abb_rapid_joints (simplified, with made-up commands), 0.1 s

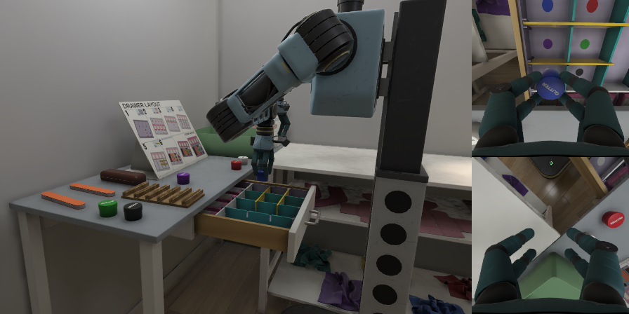R joints 61 87 -70 133 83 -84 -3, 341 -314 219, 0 0 -100, 66 75 0, 46, tips 19 -31 131, 19 32 131, -19 31 131, -19 -31 131. L joints 52 1 -86 96 51 -96 5, 308 -90 109, 1 1 -100, -8 100 1, 24, tips 19 20 130, 19 -20 130, -19 -19 130, -19 20 130. Torso joints 700. Base. Camera -50 875 384, 42 -88 -21, -90 -44 2
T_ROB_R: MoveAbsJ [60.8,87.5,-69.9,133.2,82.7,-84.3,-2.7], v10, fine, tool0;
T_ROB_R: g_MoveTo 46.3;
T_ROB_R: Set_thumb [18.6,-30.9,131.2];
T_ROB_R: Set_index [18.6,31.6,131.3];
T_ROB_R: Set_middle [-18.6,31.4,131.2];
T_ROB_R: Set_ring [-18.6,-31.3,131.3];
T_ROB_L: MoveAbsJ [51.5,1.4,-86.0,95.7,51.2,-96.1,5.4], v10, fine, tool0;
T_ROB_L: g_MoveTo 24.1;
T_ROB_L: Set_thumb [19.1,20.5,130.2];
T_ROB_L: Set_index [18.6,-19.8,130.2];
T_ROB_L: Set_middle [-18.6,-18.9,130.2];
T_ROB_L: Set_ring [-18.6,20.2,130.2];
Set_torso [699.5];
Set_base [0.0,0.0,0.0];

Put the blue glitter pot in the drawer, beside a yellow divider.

T_ROB_R: Set_thumb [18.6,-30.9,131.0];
T_ROB_R: Set_index [18.6,31.7,131.3];
T_ROB_R: Set_middle [-18.6,31.5,131.1];
T_ROB_R: Set_ring [-18.6,-31.5,131.2];
T_ROB_L: MoveAbsJ [46.2,-0.8,-91.7,101.6,46.6,-97.7,14.8], v400, fine, tool0;
T_ROB_L: g_MoveTo 9.4;
T_ROB_L: Set_thumb [18.9,14.9,128.2];
T_ROB_L: Set_index [18.6,-9.1,127.2];
T_ROB_L: Set_middle [-18.6,-9.1,127.3];
T_ROB_L: Set_ring [-18.6,10.2,127.2];
Set_base [0.1,0.0,0.0];
